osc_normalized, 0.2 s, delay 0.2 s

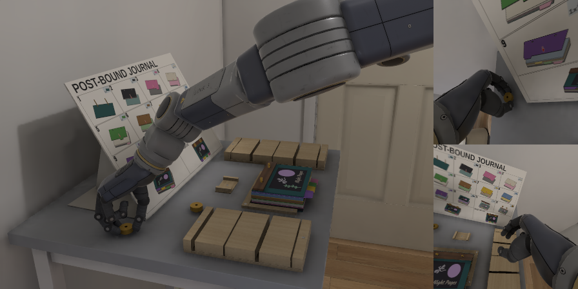R 460 -162 190, 9 32 -94, 96 -30 -1, 26, tips 15 27 124, 23 67 125, 6 68 126, -10 40 66, -21 39 60. L 657 234 17, 0 0 -100, -94 -35 0, 19, tips 15 -29 124, 24 -63 125, 6 -63 126, -10 -41 63, -21 -39 57. Base. Camera 281 813 414, 30 -89 -34, -95 -31 -3

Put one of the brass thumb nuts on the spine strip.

[0.000, 0.000, 0.000, 0.000, 0.000, 0.000, 0.46, 0.000, 0.000, 0.000, 0.000, 0.000, 0.000, 0.000, 0.000, 0.000, 0.000, 0.000, 0.000, 0.000, 0.000, 0.000, -0.043, 0.020, 0.082, 0.000, 0.000, 0.000, 0.92, -0.002, 0.006, 0.003, 0.000, 0.000, 0.000, 0.000, 0.000, 0.000, 0.001, 0.001, -0.010, -0.003, 0.000, -0.010, 0.000, 0.000, 0.000]
